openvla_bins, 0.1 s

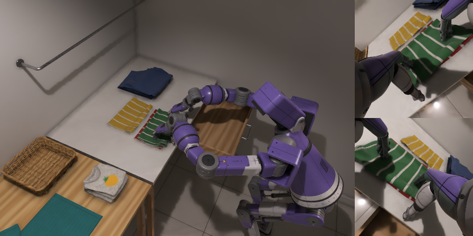R 5 18 1705, 6 76 65, -95 -14 26, 90, tips 15 -6 125, 21 99 126, 5 100 125, -13 100 121. L -67 119 1593, 7 76 65, 84 31 -45, 90, tips 14 6 124, 21 -99 125, 3 -99 125, -12 -99 122. Base. Camera 2032, 5 -72 -69

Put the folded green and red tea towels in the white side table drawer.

131 125 131 128 128 128 239 128 128 128 128 128 128 128 128 128 128 128 128 130 125 131 128 128 128 239 128 128 128 128 128 128 128 128 128 128 128 128 128 128 128
